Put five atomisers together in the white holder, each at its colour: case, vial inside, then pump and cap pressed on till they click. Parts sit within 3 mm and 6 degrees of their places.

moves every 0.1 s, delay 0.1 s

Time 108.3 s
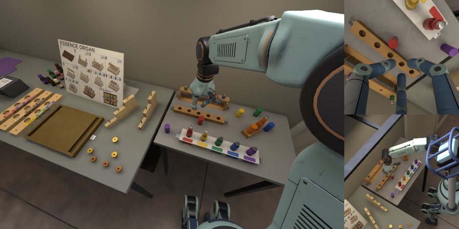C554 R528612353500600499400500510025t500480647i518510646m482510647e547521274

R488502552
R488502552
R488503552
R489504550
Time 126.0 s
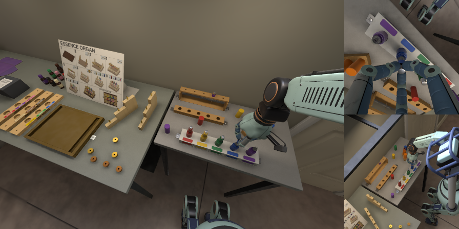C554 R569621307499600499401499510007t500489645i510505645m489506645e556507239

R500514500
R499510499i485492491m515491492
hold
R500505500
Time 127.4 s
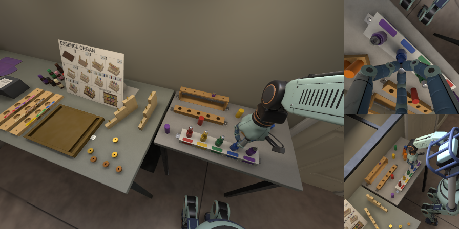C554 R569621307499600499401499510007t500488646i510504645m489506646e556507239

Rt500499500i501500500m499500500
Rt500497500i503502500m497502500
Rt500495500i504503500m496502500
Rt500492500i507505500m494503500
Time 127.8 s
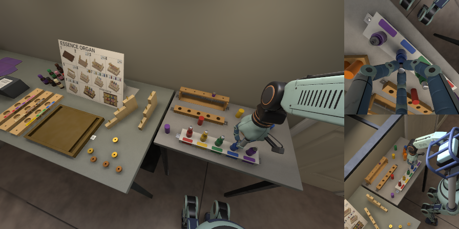C554 R569622307499600499401499510012t500486646i512505646m487508646e556507239

Rt500494500
Ri504503501
R500499500t500499501
R500491500
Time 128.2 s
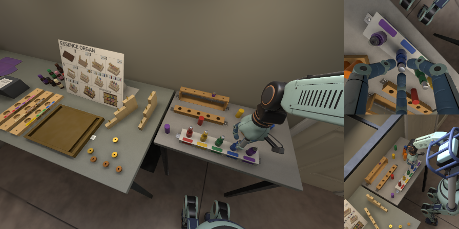C554 R569621307499600499401499510025t500479646i518510646m482510646e556507239

R500484501
R499484507
R497489516
R495492530
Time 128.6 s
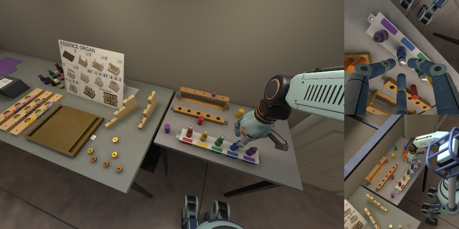C554 R569616310499600499401499510026t500479647i518510647m482510646e555507239

R494495541
R493497549
R492498551
R492499551
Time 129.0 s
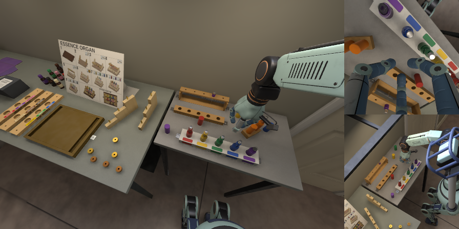C554 R566613327499600498401500510026t500479647i518510647m482510646e557511254

R492500551
R492502552
R492503551
R492503551
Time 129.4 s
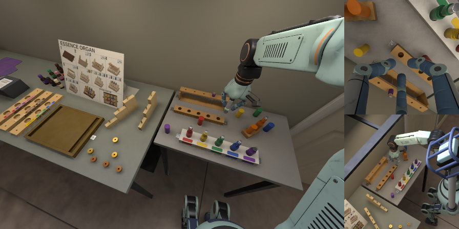C554 R562614350499600498400500510026t500479647i518510647m482510646e557521272

R492503552
R492505548
R493507544
R495508534
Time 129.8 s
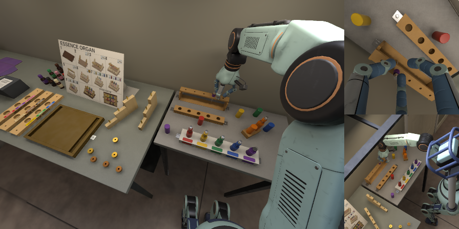C554 R558615371499600498400500510026t500479647i518510647m482510646e556535290

R497508522
R498504510
hold
hold
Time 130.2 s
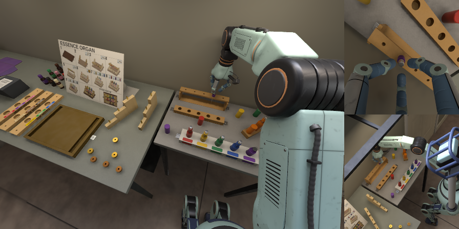C554 R557618379499600498400499510026t500479647i518510647m482510646e556540294

hold
R501506500
R502511500
R501512500
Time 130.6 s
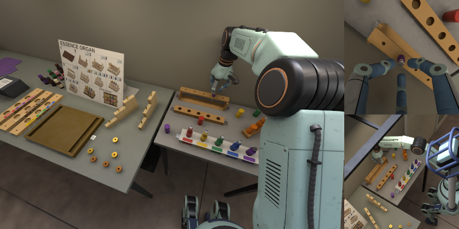C554 R557619379499600499400499510026t500479647i518510647m482510646e556541295

R500511500
R500508500
R500505500
hold
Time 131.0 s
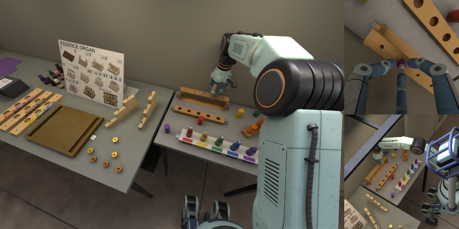C554 R557623379499600499400499510026t500479647i518510647m482510646e556541295

hold
Rt500506500i495498500m505498500
Rm509495500
Rt500506500i495497500
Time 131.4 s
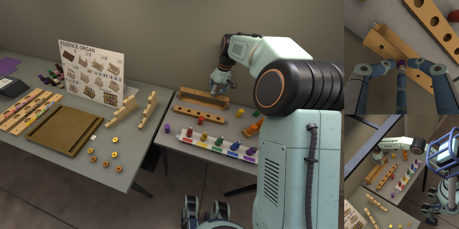C554 R557624379499600499400499510022t500482647i517510647m483510646e556541295

Rt500506500i495497500m504497500
Ri495497500m503498500
Rt500504498i495497498m504497498
Rt500508495i490494493m511494493
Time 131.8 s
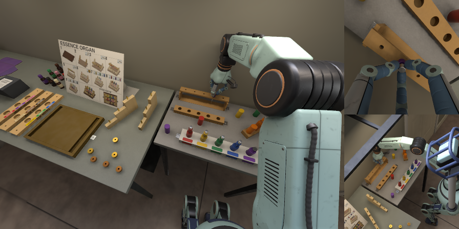C554 R557624379499600499400499510010t500487648i512507648m489506647e556541295

Rt500511493i486491490m515491490
R500498500t500511494m515492491
R500489500t500512494i486491491
R500478500m515492491
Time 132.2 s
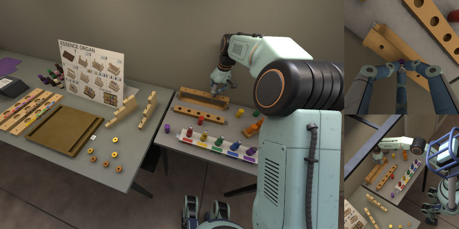C554 R557623379499600499400499510007t500488646i511507646m491505645e556541295

R500468500
R500463500
R501467499
R502476495
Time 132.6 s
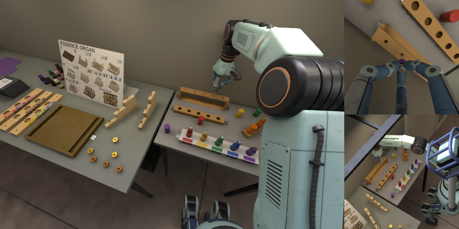C554 R557609379499600499400499510007t500488646i511507646m491505646e556538293

R506484483
R510487471
R514489460
R517491452
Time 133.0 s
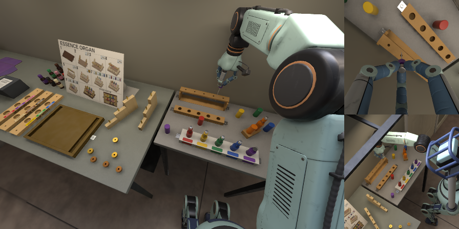C554 R560602370499600499400499510007t500488646i511507646m491505646e558528282

R518492449
R517492450
R518493449
R518494450
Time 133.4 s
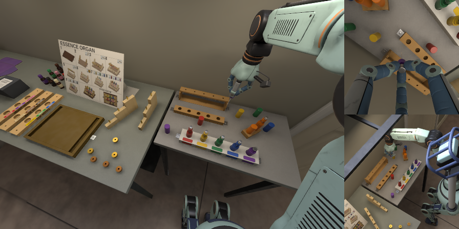C554 R568599348499600500400499510007t500488646i511507646m491505646e559515262

R518495450
R518495449
R518496448
R518497450
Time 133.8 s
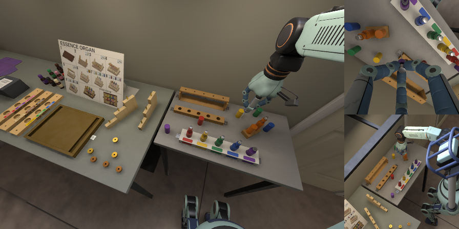C554 R576597326499600500400499510007t500488646i511507646m491505645e557508244

R518498452
R516500456
R512503467499500499500
R508504478
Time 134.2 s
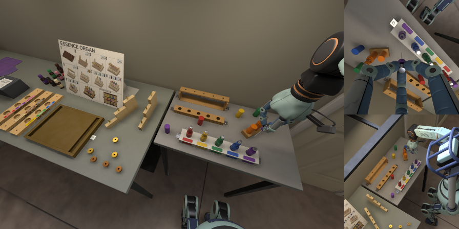C554 R584596307499600500401499510007t500488646i511507646m491505645e552506230

R504503489
hold
hold
hold
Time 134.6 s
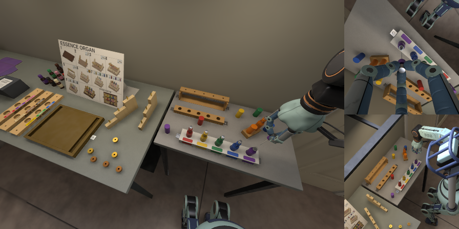C554 R585598302500600499400500510007t500488646i511507646m491505645e551506229

R501506500499500500500
R502511500498500501500
R502515501
R501517501
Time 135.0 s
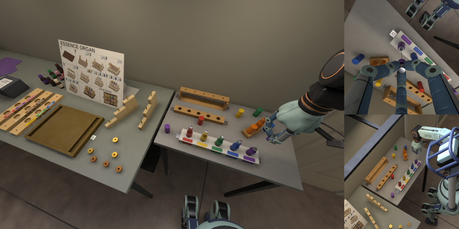C554 R586601302499600497401499510007t500488646i511507646m491505645e552506232

R500522499
R500527499
R500532500
R500534500
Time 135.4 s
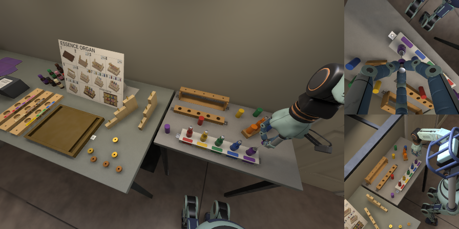C554 R586611302499600497401499510007t500488646i511507646m491505645e555507236

R500530500
R499525499i486490491m514493492
R500519499
R500514499
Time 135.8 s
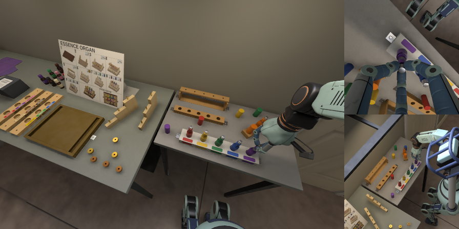C554 R586622302499600497401499510007t500488646i511506646m491505645e557508241

R500510499i485492492m514492492
hold
R501505499
R500499499
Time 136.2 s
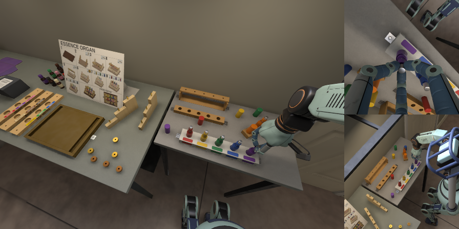C554 R586622303499600498401499510007t500488646i511506645m492505645e557508242

R500496499
R500494500
Rt500508496i490493494m510495494
hold
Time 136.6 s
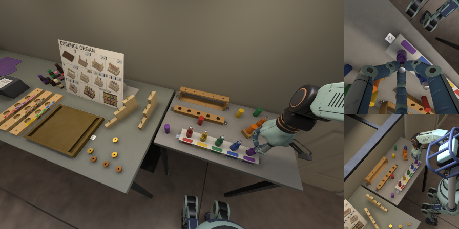C554 R586621302499600497401499510007t500488646i511507646m491505645e556507240

hold
R500501500
R500502500t500506497i492495496m508496496
R500502500t500502499i497498499m503499499
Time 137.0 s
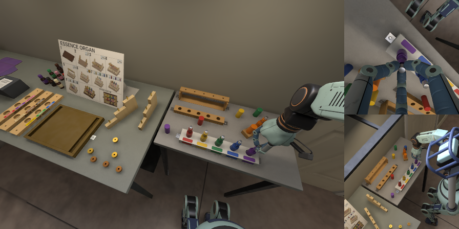C554 R586621302499600497401499510008t500488646i511507646m491505645e556508240

Rt500499500i501501500m499501500
Rt500497500i503502500m497502500
Rt500495500i504502500m496502500
Rt500493500i506504500m492505500
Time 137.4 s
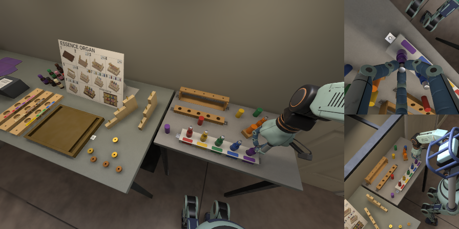C554 R586621302499600497401499510013t500485646i514508646m489506646e556508241

Ri504502500m493504500
Rt500497500m495503501
R500498500t500495500i504502500m494503501
R500490500t500493500i507504500m493504501
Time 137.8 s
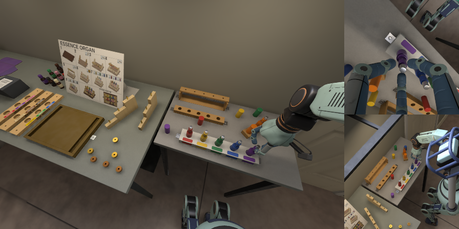C554 R586621302499600497401499510025t500479647i518510646m482510646e556507240

R499482501t500493500
R493480507
R484483515501500500500
R473491525
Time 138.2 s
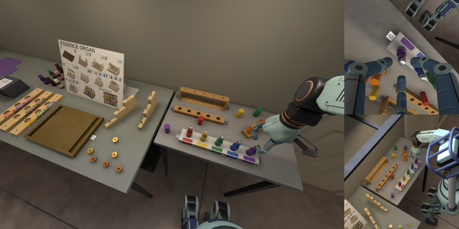C554 R584614304499600498401499510040t500472647i524514646m476514647e555507237

R464497533
R460504536500500500500
R459508537
R459510536
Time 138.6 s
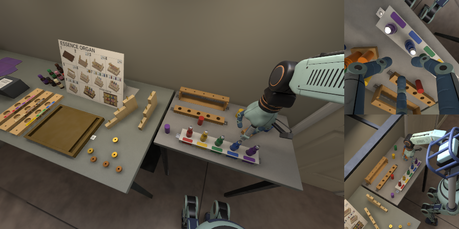C554 R568614318500600498401500510040t500472647i525514646m476514647e556509246

R460512535
R461515535501500501500
R461518536
R463520534
